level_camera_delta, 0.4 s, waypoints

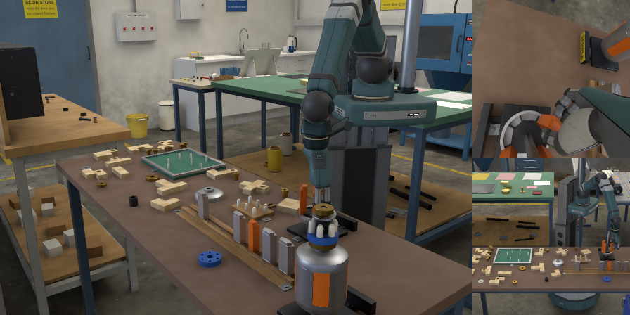R 208 434 1097, 2 80 60, -3 60 -80, 12, tips 17 51 120, 24 77 99, 4 78 104. Base. Camera 569, -1 29 96, 100 2 0

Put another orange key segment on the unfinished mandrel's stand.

R499503500500499500488t501511494i500498500m500498500 B500500501
